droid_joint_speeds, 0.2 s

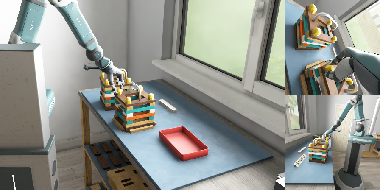R joints 60 13 139 -11 -25, 280 -378 173, -17 -22 -96, 77 -64 1, 11, tips 17 29 124, 16 64 125, 7 45 63. Torso joints 663. Base. Camera -1079 -396 714, 92 -7 -38, -6 -100 3

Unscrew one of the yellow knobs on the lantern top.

[0.05, 0.02, -0.04, 0.06, 0.34, 0.87, 0.000, -0.057, 0.010, -0.006, 0.053, 0.011, 0.000, -0.006, 0.008, 0.000, 0.000, 0.000, 0.00]
